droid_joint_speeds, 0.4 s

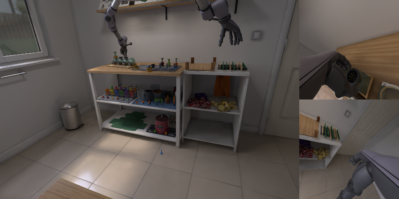R joints -42 67 107 27 -23 42, 354 -517 1130, 0 0 -100, 100 0 0, 96, tips 15 -12 123, 26 105 124, 5 106 125, -16 106 122, -40 102 103. L joints -39 44 65 -5 -29 112, 109 711 976, 0 0 -100, -18 -98 0, 56, tips 15 -11 124, 24 -82 126, 5 -83 126, -11 -40 66, -27 -37 59. Torso joints 783. Base. Camera -536 -1229 1206, 40 84 -37, 89 -45 -6

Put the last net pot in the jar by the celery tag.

[0.00, 0.00, 0.00, 0.00, 0.00, 0.00, 0.00, 0.000, 0.000, 0.000, 0.000, 0.000, 0.000, 0.000, 0.000, 0.000, 0.000, 0.000, 0.000, 0.000, 0.000, 0.000, -0.17, 0.11, 0.20, 0.05, -0.08, 0.11, 0.41, 0.000, 0.000, 0.000, 0.000, 0.000, 0.000, 0.000, 0.000, 0.000, 0.000, 0.000, 0.002, 0.000, 0.000, 0.000, 0.000, 0.000, 0.000, 0.000]
